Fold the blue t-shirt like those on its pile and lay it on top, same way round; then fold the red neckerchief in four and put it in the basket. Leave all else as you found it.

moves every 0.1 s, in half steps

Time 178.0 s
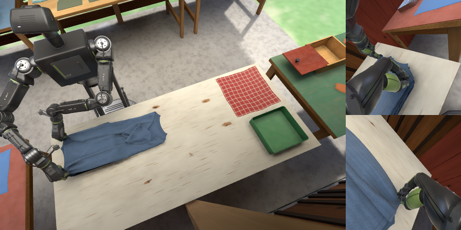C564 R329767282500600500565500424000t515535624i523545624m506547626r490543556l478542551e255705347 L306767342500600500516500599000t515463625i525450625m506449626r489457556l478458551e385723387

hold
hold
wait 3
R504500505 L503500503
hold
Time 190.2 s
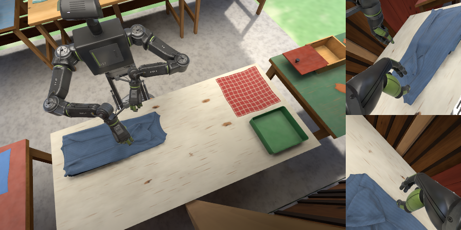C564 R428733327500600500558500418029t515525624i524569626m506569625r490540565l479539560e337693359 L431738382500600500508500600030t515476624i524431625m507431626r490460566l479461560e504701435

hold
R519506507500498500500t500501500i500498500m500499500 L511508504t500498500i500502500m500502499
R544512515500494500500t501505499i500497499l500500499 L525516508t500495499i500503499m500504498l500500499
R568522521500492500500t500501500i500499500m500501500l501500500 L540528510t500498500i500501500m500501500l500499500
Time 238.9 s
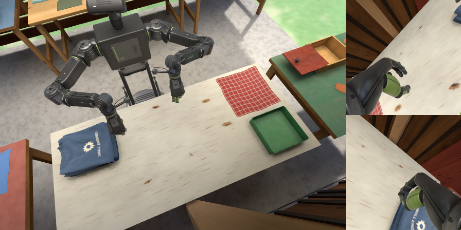C564 R427723338494599516535517408000t515542619i521548624m506545622r490541562l479540556e343682371 L496718388496598517482483597031t515476624i524430626m506430625r490459566l479461559e541689456

Rt500502499i502496499m498500500r500500497l500500498 B501568500
Rt499494502i502501501m499504502r500500497l500500498 B501569500
Rt499491503i500503501m501505503l500500498 B502569500
Rt499492502r500501497l500501498 B502568500
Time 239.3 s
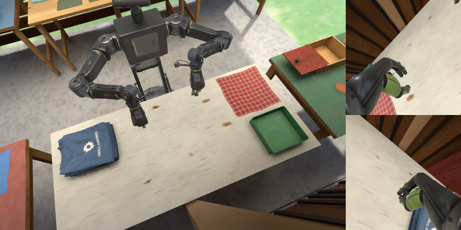C564 R455722348494599516535517408000t514536622i524549625m505549625r490540559l479540553e371682381 L525718398496598517482483597031t515476624i524430626m506430625r490459566l479461559e570689466

Rt499500500i499499499m500499500r499501499l500501500 B502568500
Rt502517494i498493497m499491495r499501500 B502567501
Rt504530486i496487493m499485490 B502567500
Rr500501498l500501498 B501565500
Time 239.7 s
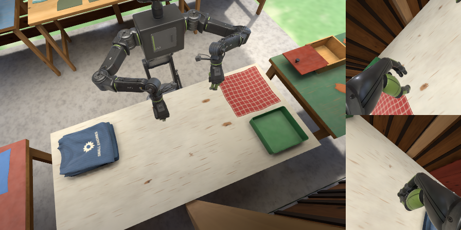C564 R483723358494599516535517408000t514542620i522545624m504545622r490542559l479541553e399682391 L553718408496598517482483597031t515476624i524430626m506430625r490459566l479461559e598689476

Rt503517493i498493496m501494496 B501563500
Rt501506497i500496498m499497498 B501561501
Rt500498500i501500500m498501501r500501498l500501498 B502560500
Rt499491502i500504501m498504502r500501498 B502557500
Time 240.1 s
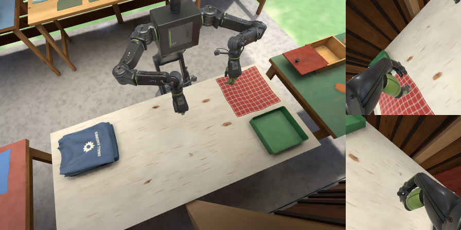C564 R508722367494599516535517408000t515541620i524547624m504546623r490543556l478542550e425682400 L578718417496598517482483597031t515476624i524430626m506430625r490459566l479461559e623689485

Rr500501499l501500500 B501556500
Ri500503501r500500502l501499502 B501552500
Rt501509497i499495498m500496497r500499504l501498504 B501550500
Rt503525490i496487494m499488493r500499503l500499503 B501547500
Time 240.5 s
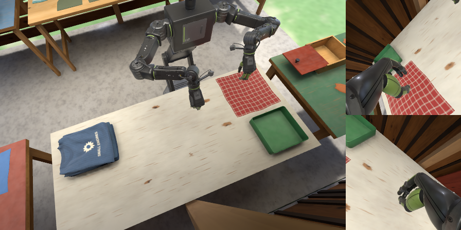C564 R530723375494599516535517408000t515539620i524548624m505547623r490542558l479541553e447682408 L599718425496598517482483597031t515476624i524430626m506430625r490459566l479461559e645689493

Rt504532484i495484491m499485490r499500500l500500501 B501544500
Rt503524488i496488494m498489493r500501498l500501498 B501541500
Rt502515493i497492496m497494496 B501538500
Rt501506497i501494498m497498499r500501498l500501498 B501535501
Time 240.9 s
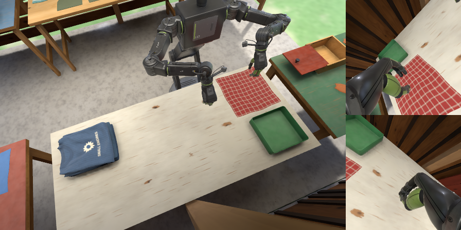C564 R547723380494599516535517408000t515544619i522549625m503545622r490543557l478542552e464682414 L616718431496598517482483597031t515476624i524430626m506430625r490459566l479461559e662689499

Rt501498500i504498499m499502501r500501498l500501498 B501531501
Rt500489503i501503502m502506504r499501498 B501527500
Rm502505503r499500500l501500500 B500523500
Rr500499502l501499502 B500520500
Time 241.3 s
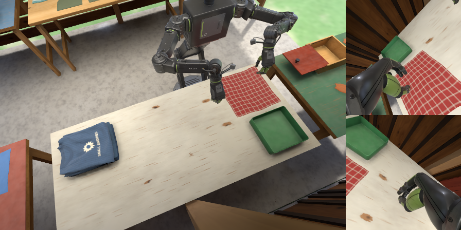C564 R558723384494599516535517408001t515535622i525551626m505550625r489543556l478542550e476682418 L627718435496598517482483597031t515476624i524430626m506430625r490459566l479461559e674689504

Rt501509497i498494497m500495497r500498504l501498504 B500516500
Rt503525490i496486493m499487492 B501512500
Rt504532484i495483491m499484489r500500501l500500501 B501508500
Rt503524488i495488494m498489493r500501497l500501498
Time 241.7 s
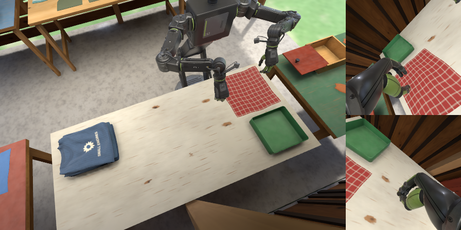C564 R562723386494599516535517408000t516543619i524547624m506545622r490542559l478541553e481682420 L632718436496598517482483597031t515476624i524430626m506430625r490459566l479461559e679689505

Rt502514493i496494497m498494496r500501497
Rt501506497i499496498m498498499l500501498
Rt500497500i500499500m499502501r500501498l500501498
Rt499489503i501503502m501505503r500501498
